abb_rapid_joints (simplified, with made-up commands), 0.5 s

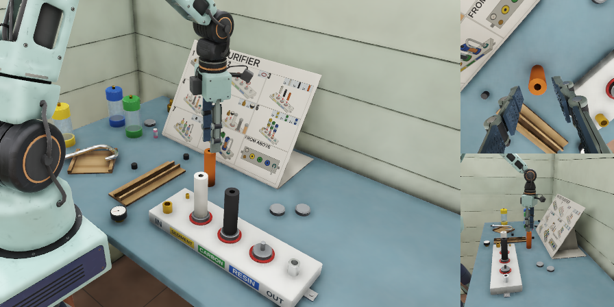R joints -20 25 -20 108 11 49 22, 491 31 979, 0 0 -100, -46 -89 0, 48. Torso joints 377. Base. Camera -151 -564 1471, 66 54 -52, 66 -75 4
MoveAbsJ [-20.4,25.3,-20.3,107.8,11.4,48.6,22.0], v10, fine, tool0;
g_MoveTo 47.6;
Set_torso [377.4];
Set_base [0.0,0.0,0.0];

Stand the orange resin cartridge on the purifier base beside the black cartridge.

MoveAbsJ [-20.1,27.9,-19.4,110.0,12.4,43.6,21.5], v80, fine, tool0;
Set_base [-0.1,0.0,0.0];
